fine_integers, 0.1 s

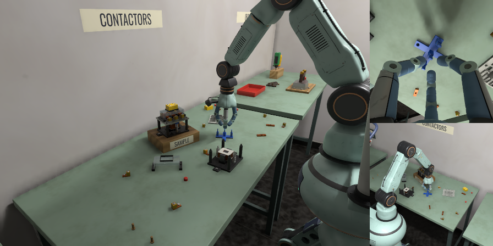R 429 -89 69, 0 0 -100, 44 -90 0, 25, tips 0 -20 147, 18 10 147, -17 10 146. Base. Camera 3 807 512, 54 -74 -41, -81 -58 -3
42891,-8945,6867,30605,7009,53,2459,0,-2024,14667,1777,1008,14675,-1747,1014,14637,0,0,0

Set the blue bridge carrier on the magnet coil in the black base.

42921,-8849,6367,30636,6875,53,2519,0,-2002,14644,1810,1028,14689,-1746,980,14656,-2,-9,0
